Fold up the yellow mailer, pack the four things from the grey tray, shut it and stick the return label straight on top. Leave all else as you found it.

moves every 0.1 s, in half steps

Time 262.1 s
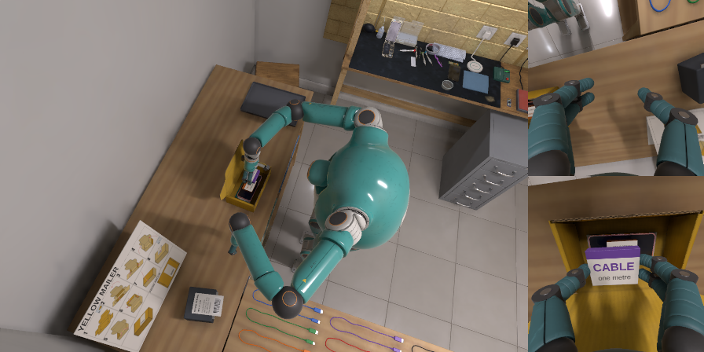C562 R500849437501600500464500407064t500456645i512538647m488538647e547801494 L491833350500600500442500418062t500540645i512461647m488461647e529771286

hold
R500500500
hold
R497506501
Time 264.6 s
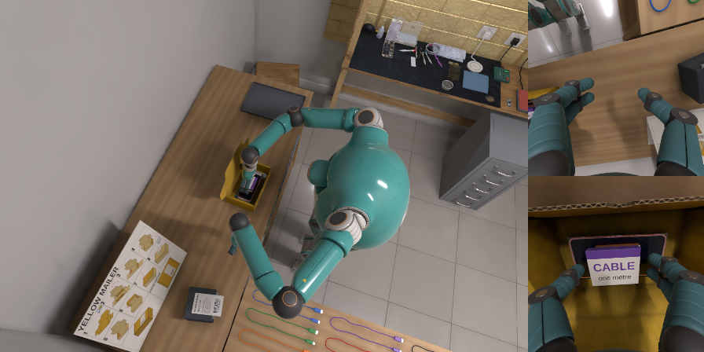C562 R498865435500600500464500407090t500446645i512553647m488553647e548809490 L491833351500600500442500418062t500540645i512461647m488461647e529771286

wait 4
R500498500
hold
R500496500
R500488500
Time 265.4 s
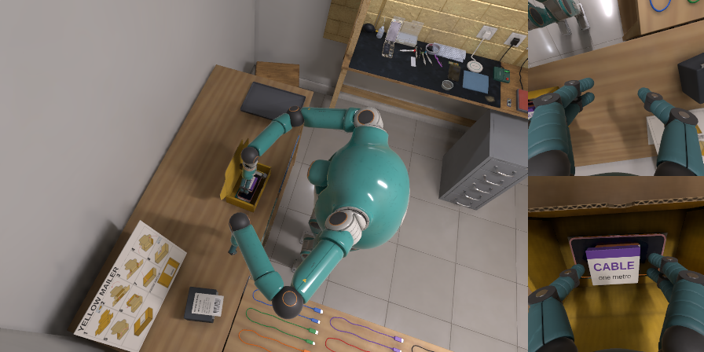C562 R498864435500600500464500407090t500446645i512553647m488553647e548808490 L491833351500600500442500418062t500540645i512461647m488461647e529771286

R500478500
R500482500
hold
hold
hold
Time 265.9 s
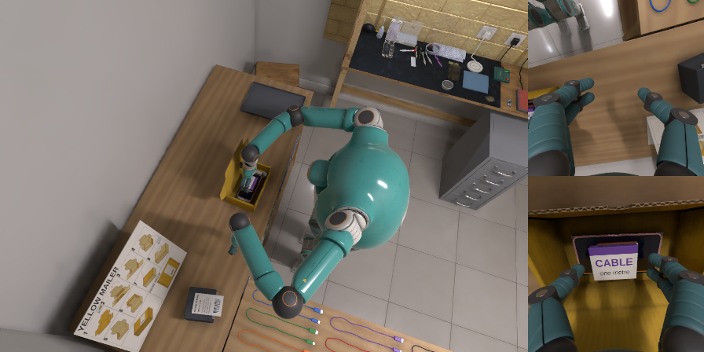C562 R498861435500600500464500407090t500446645i512553647m488553647e547807491 L491833350500600500442500418062t500540645i512461647m488461647e529771286

R505460503t500510500i500492500m500492500 L483500515504516500500t500492500i500508500m500508500
R513422510t500514500i500489500m500488500 L465500530508530503500t500488500i500512500m500512500
R521420530501494503500i500489500m500488500e505460541 L456500536510536504500t500488500i500512500m500512500
R530446547500484504500i500488500m500488500e518472558 L456502536510538504500t500488500i500512500m500512500
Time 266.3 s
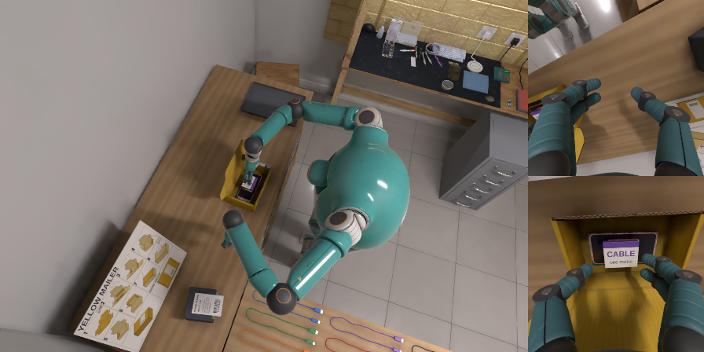C562 R501848439498600500467499406066t500458645i512542647m488542647e547801495 L484833357499600506426503433040t500529646i512472647m488472647e525774289

R529464551499474506500i500488500m500488500 L459500536511538505500t500492498i500507498m500507498
R529474549497466505500t500503500i500488500m500488500 L459500536511536505500t500497500i500503500m500503500
R525476546497464508500t500510500i500488500m500488500 L459500536510536504500t500494499i500506499m500505499
R524480545497462508500t500512500i500488500m500488500 L459502536510538504500t500485495i500512497m500512497
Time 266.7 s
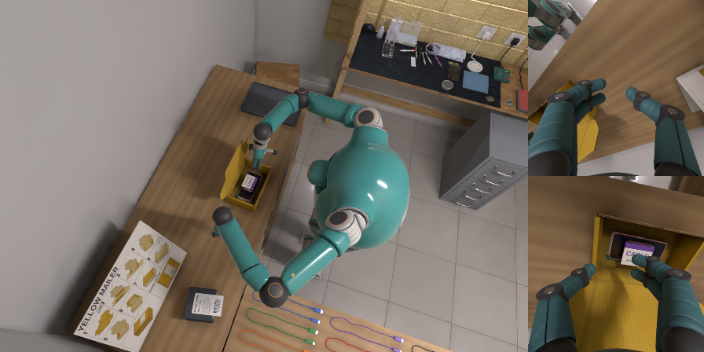C562 R507842449493600497491496400046t500465646i512528647m488528647e554799508 L475833365500599514410506456024t500521645i512480646m488479646e519778295

R521480549497462508500t500512500i500494500m500495500 L461500539510536504500t500498500i500502500m500502500
R520482550497462508500t500508500 L465500542511536505500t500505502i500497501m500498501
R517484553496464510500t500508498i500492498m500493498 L470500545510536504500t500508503
R514486553496464510500t500503500i500497500m500497500 L473498547510538504500
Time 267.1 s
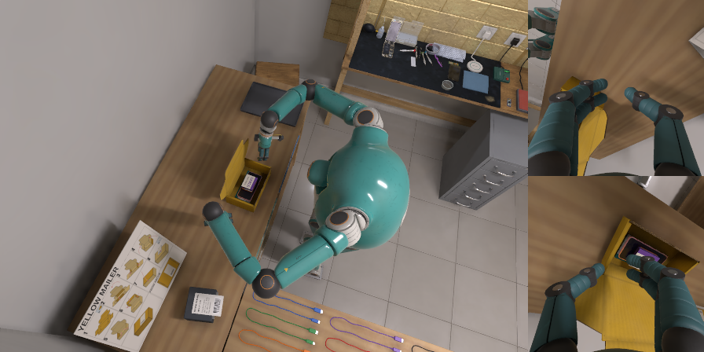C562 R510839458489599492516494401030t500475645i512522647m488523646e563797519 L468833373502598520402506479024t500521645i512480646m488480646e513783302

R508488555497462508500t500507499i500494499m500495499 L477496552510538504500
R506490555497462508500t500515495i500489497m500490497 L482498552511536505500
R503492556496462510500t500500501i500502500m500501500 L484498552512536503500
R503492556496464510500m500504501 L487498551511536502500
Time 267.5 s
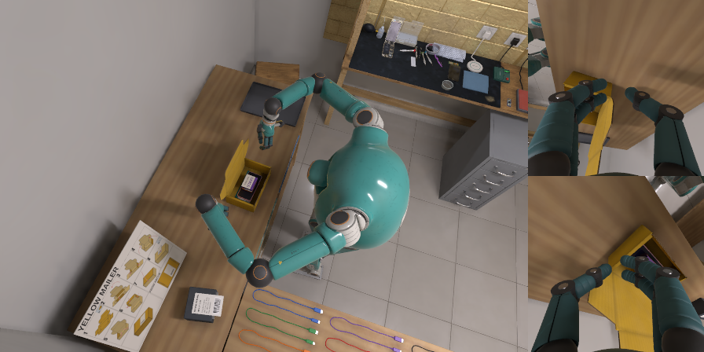C562 R512836472486598485546493412016t500483644i512516645m488516645e574795528 L464832385507596528401504510025t500522645i512480646m488479646e508786311

R502494558497464508500m500506502 L492498554510536504500
R498492556497462508500t500497501i500503501 L495500553510536504500
R492492554497462508500 L501504540508528503500
R483490550498462511500 L504504524505518503500
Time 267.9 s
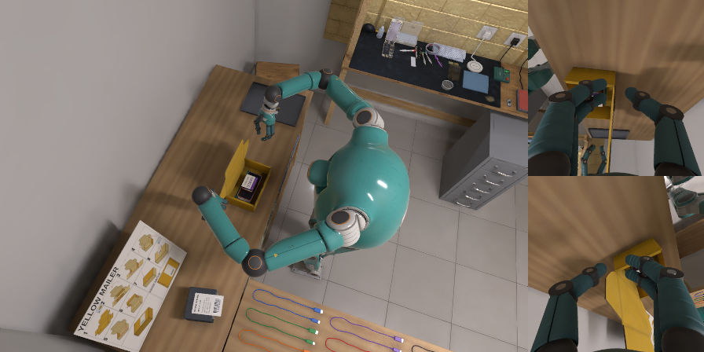C562 R511834483485597478569494428026t500478646i512521647m488521646e582793533 L464832395512594531406501533025t500522645i512479646m488479646e504789320

R469492538498462511500 L503502511
R456492522496462510500
R447494505497462508500
R450498493497464508500
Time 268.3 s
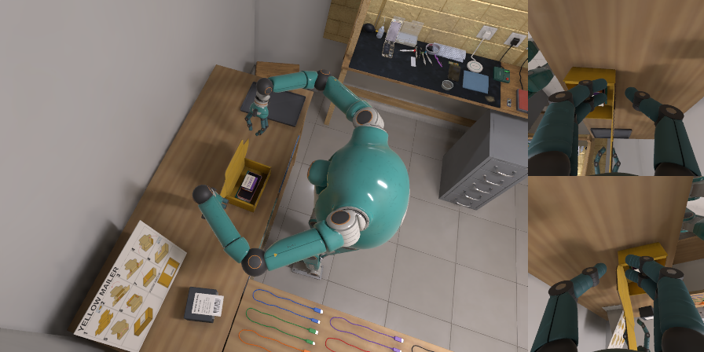C562 R503833487486595472585497447026t500478646i512521647m488521646e579793532 L464832396512594532406500535025t500522645i512479646m488479646e504789321

R462500481497470508500
R478504479499476506500
R491502485500486504500
hold
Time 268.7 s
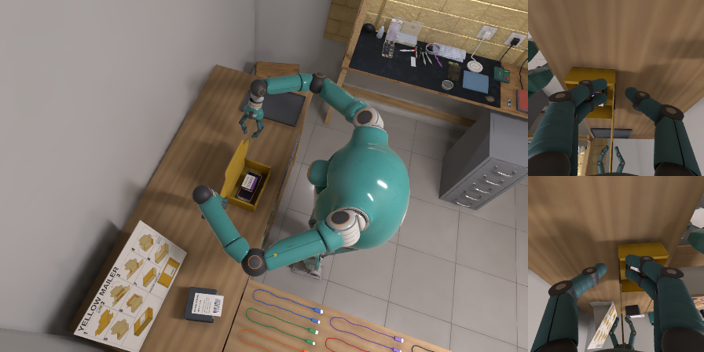C562 R497833483488594468593500463026t500478646i512521647m488521646e573794528 L464832396512594532406500535025t500522645i512479646m488479646e504789321

hold
hold
R490508468t500506500i500495500m500495500 L516506538500498500500t500495500i500505500m500504500e494500517
R482512439 L528510572500494500500e489504536
